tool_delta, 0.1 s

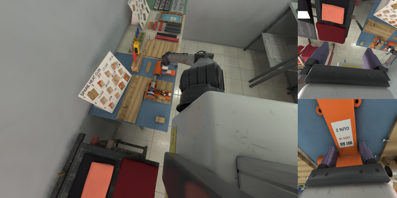R 156 828 637, 0 100 0, -19 0 -98, 62. L -310 190 -121, 0 100 0, 17 0 98, 94. Base. Head -80 69. Camera 1711, 0 93 36, 100 0 0

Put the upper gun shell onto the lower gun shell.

R500500509500501499497 L500500500 B500500500 E500500
